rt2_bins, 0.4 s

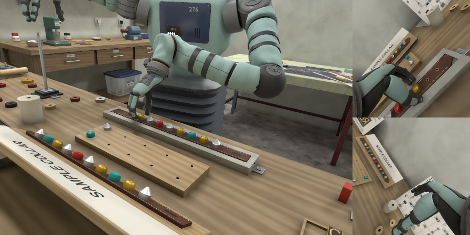R 441 -277 276, 0 0 -100, 100 0 0, 81, tips 13 -10 103, 18 89 104, 3 90 105. L 413 -9 38, 0 0 -100, -97 26 0, 35, tips 12 -16 105, 21 -63 106, 5 -63 106. Camera 981 290 299, -87 -30 -39, -34 94 6

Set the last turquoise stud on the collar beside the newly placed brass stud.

0 128 128 128 128 128 128 0 128 128 128 128 128 128 128 128 128 156 115 145 128 128 128 139 129 127 128 127 128 128 129 128 128
